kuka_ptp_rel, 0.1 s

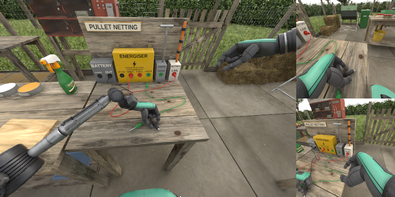R joints 68 87 -38 99 -61 63 -159, 523 -334 248, -3 65 -76, 100 4 0, 11, tips 15 28 124, 15 66 126, 7 43 74, -10 40 66, -21 39 60. L joints 55 28 -53 102 82 -67 7, 426 -65 14, -46 -30 -83, -54 84 -1, 12, tips 16 -27 124, 15 -66 125, 6 -43 74, -10 -40 66, -21 -39 60. Torso joints 175. Base. Head -5 32. Camera 182 -8 421, 71 -7 -70, -9 -100 2

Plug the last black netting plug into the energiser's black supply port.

R: GRIP(11.0)
L: GRIP(9.5)
L: SET_thumb({thumb_x 0.3, thumb_y -1.6, thumb_z 0.0})
L: SET_index({index_x 0.2, index_y 2.6, index_z 0.1})
